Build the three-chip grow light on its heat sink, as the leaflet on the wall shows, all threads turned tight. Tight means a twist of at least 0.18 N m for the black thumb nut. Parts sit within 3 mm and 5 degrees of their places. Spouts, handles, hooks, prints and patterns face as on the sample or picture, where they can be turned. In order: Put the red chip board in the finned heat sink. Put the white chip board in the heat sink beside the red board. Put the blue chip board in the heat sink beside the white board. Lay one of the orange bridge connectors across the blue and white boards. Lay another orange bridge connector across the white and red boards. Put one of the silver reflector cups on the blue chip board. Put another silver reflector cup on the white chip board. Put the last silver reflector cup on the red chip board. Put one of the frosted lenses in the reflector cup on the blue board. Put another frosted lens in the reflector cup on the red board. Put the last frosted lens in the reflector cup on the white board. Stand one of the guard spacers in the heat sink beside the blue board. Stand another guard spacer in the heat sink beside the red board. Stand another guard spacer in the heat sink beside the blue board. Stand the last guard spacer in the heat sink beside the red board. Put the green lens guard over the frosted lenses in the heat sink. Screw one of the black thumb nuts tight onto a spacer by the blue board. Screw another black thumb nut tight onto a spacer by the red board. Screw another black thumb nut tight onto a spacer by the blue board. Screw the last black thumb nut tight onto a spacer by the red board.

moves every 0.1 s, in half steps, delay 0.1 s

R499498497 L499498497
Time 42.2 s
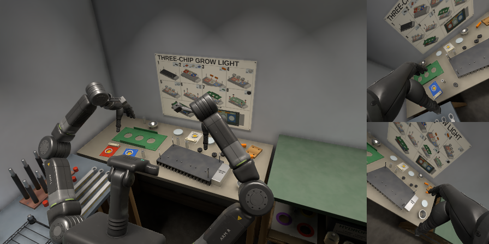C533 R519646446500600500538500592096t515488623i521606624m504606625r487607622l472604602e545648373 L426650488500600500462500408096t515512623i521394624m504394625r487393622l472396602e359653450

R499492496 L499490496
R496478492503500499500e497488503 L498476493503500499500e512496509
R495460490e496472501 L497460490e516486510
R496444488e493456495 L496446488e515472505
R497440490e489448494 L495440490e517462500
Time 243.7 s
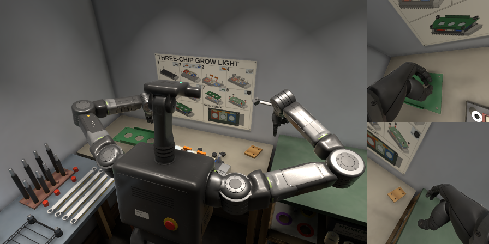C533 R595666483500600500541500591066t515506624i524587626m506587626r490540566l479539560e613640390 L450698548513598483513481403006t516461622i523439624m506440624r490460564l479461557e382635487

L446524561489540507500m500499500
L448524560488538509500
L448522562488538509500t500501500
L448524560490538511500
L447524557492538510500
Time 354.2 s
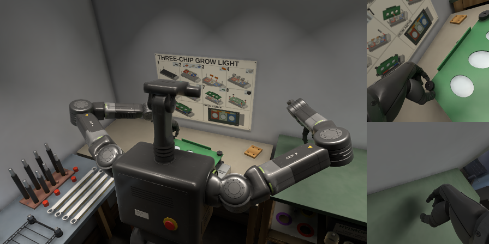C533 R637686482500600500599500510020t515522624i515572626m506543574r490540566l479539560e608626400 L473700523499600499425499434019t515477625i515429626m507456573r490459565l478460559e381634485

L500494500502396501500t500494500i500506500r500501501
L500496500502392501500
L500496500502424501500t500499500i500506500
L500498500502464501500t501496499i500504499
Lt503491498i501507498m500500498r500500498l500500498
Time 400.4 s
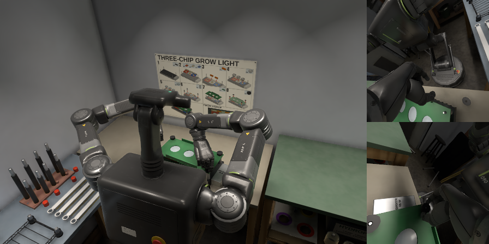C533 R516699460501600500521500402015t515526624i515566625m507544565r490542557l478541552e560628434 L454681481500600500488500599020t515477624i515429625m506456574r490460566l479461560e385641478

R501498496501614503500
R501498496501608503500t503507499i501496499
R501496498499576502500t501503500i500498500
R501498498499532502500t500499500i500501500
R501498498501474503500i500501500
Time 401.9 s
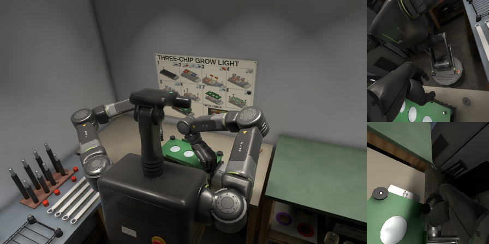C533 R517699461499600500578501437019t515523625i515571626m506543572r490541562l479538556e555624435 L454681481500600500488500599020t515477624i515429625m506456574r490460566l479461560e385641478

R503496499500392500500r500500502e510472484
R501498498500390500500r500500502l500500502
R501498498500390500500r500500502
R501500498500390500500e558494468
R500496500502390501500
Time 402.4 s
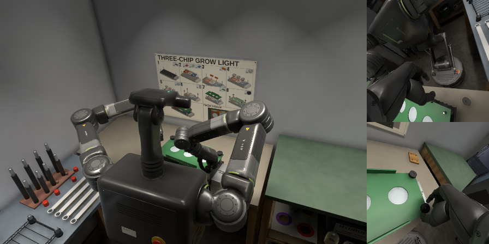C533 R517699461500600500596500526019t515523625i515571626m506543574r490541565l478538559e559618431 L454681481500600500488500599020t515477624i515429625m506456574r490460566l479461560e385641478

R501498498502390501500
R501498498502390501500
R501498498500390500500
R501498498500390500500e585506420
R501498498500390500500
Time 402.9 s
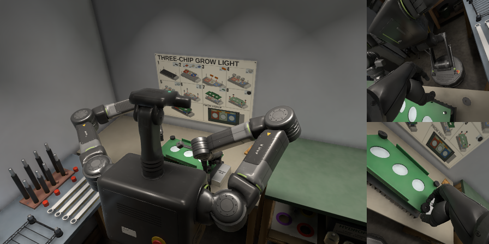C533 R517699461500600500534500594019t515523625i515571626m506543574r490541565l478538560e578618418 L454681481500600500488500599020t515477624i515429625m506456574r490460566l479461560e385641478

R500496500501390503500t500503500i500497500
R500496500501406503500t500506500i500494500e535494445
R500496500501428503500t500506500i500494500e508470467
R500498500499442502500t500506500i500498500
R500498500499448502500t500502499i500495499
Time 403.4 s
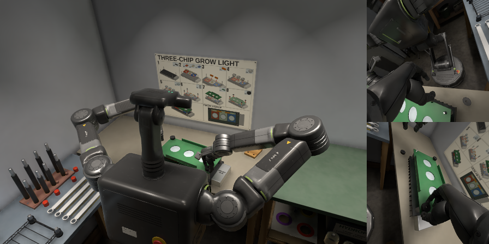C533 R517699461500600500453500588013t515527625i515568626m506543574r490541565l478538560e589616403 L454680481500600500488500599020t515477624i515429625m506456574r490460566l479461560e385641478

R500496500502466501500t500506498i501491498m500500499r500500499l501501499
Rt501508498i502490498m500500497r500500497l501501497e496494501
hold
Rt500509498i501491498m500500497r500500497l501500497
Rm500500497r500500497l500500498
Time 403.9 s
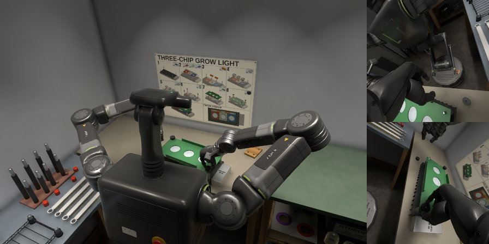C533 R517699461500600500433500574012t515528625i515566626m506543571r490541563l479539557e587612402 L454681481500600500488500599020t515477624i515429625m506456574r490460566l479461560e385641478

R499498497500510500500t500508498m500500497l500500498e504508501
R499500496498532499500m500500497r500500497l500500498e514528503
R501498498500550500500e524552504
R503498499500558500500m500500497r500501498l501501498e519554511
R503498499500572500500
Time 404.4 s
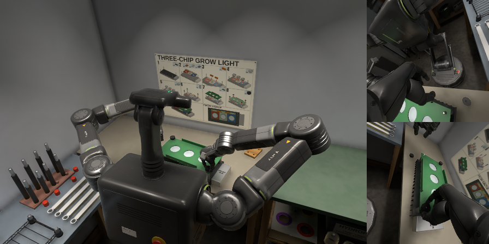C533 R516699461500600499448501585012t514528624i515566626m506544567r490541559l479539554e590617402 L454681481500600500488500599020t515477624i515429625m506456574r490460566l479461560e385641478

R503498499500590500500
R501498498501604498500t501509498m500501499r500501499l500501499
R501498498501608498500e430490581
R503498499501612498500
R503498499500612500500
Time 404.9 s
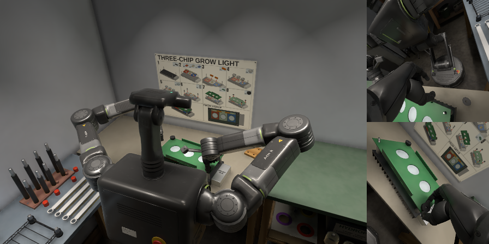C533 R517699461500600500521501598013t515528625i515566626m507544564r490542558l479541552e583622415 L454681481500600500488500599020t515477624i515429625m506456574r490460566l479461560e385641478

R503498499500612500500
R503498497498612499500e424506557
R503498497499612497500
R503498497499612497500e436498536
R503498497498612499500e445498527
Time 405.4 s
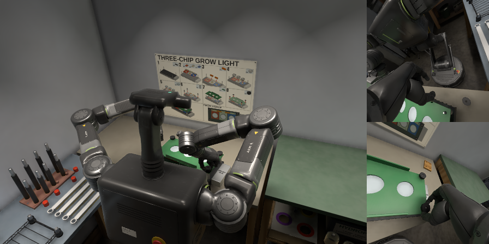C533 R517699461499600500592500540013t514527625i515565626m507544564r490542558l479541552e564623431 L454681481500600500488500599020t515477624i515429625m506456574r490460566l479461560e385641478

R503498497500612500500e462498518
R504498495500610500500e465494513
R503498497500612500500
R501496496500610500500
R501498496499610502500e515520501
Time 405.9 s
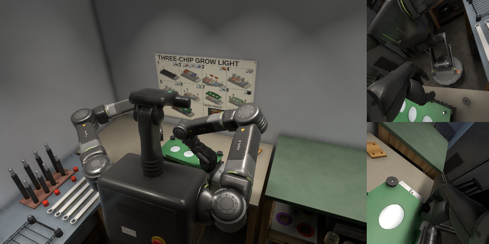C533 R517699461500600500585500448013t514527625i515565626m507544564r490542558l479541552e554622435 L454680481500600500488500599020t515477624i515429625m506456574r490460566l479461560e385641478

R501498496499612502500
R501498496500610500500
R501498496500610500500
R501498496500612500500
R501498496501612503500t503510498i501494498
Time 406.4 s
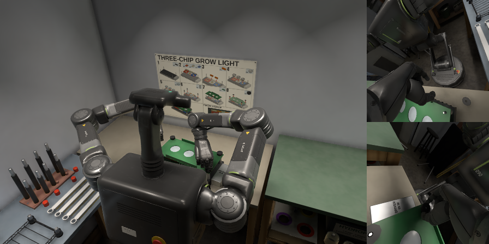C533 R516699460501600500508500400013t514527625i515565626m507544564r490542558l479541552e560626434 L454681481500600500488500599020t515477624i515429625m506456574r490460566l479461560e385641478

R501498496501610503500t503509498
R501498496502586501500t501504499i500497499
R501498496500546500500t500499500i500500501
R501498496500488500500i500501500
R501498498501430503500t501498500i500501500
